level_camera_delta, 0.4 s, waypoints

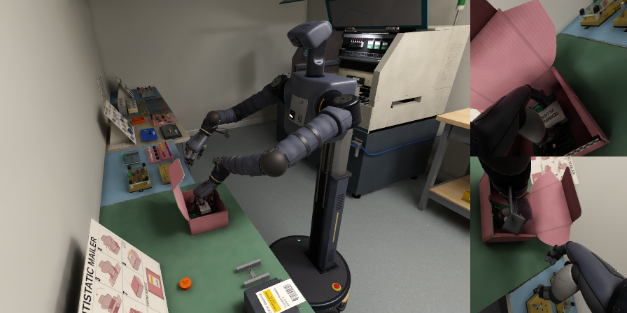R -223 579 1122, -32 93 19, -50 0 -86, 50, tips 15 14 124, 23 79 125, 7 79 125, -10 40 66, -21 39 60. L -178 720 950, -5 100 -2, 94 5 33, 39, tips 15 -19 124, 24 -73 125, 7 -73 125, -10 -42 56, -22 -41 51. Base. Camera 1613, -2 45 89, 100 5 0

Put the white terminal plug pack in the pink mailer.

R500500500500500500499t500500500i500500500m500500500r500500500l500500500 L500506500500500500485t500488498i499505499m500507498r500500500l501501501 B500500500
